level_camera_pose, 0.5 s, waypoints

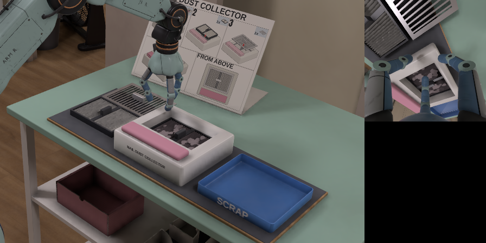R 6 795 1463, 0 100 1, 98 0 -20, 61, tips 0 -38 147, 34 19 147, -34 20 147. Base. Camera 1701, 4 51 86, 100 -7 0
R501699616500600501598500480061t500500500i500500500m500500500 B500500500

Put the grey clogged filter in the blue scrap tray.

R515699590501600501576500435061t500499500
